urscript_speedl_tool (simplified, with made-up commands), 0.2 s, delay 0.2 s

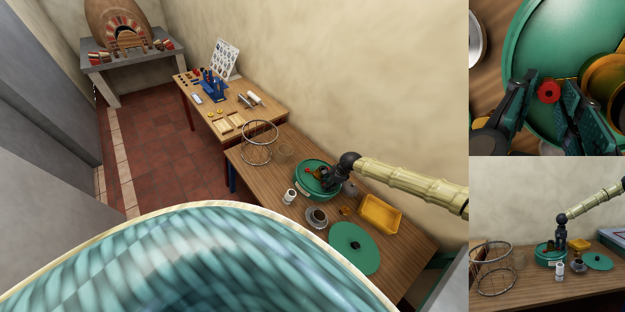R 526 807 411, 0 100 0, 33 0 95, 33. Base. Camera 1625, 0 79 61, 100 0 0

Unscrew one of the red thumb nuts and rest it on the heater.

speedl(in_tool([0.002, -0.011, 0.002, -0.01, 0.00, 1.85]), a=5)
rq_move(181)
set_base([0.000, 0.000, 0.00])
